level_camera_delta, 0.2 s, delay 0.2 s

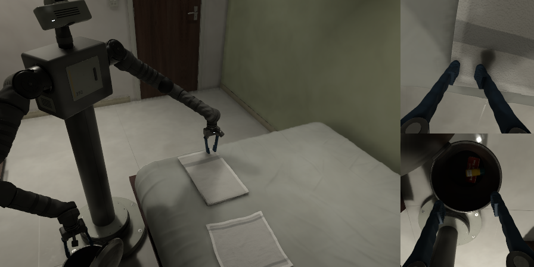R -511 1208 762, 0 100 -1, -80 0 -60, 90. L 120 1111 1410, 4 99 -11, -89 -1 -47, 30. Camera 1717, 3 57 82, 100 -4 0

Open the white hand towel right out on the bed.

R499377501501500500500 L500511499500500500500
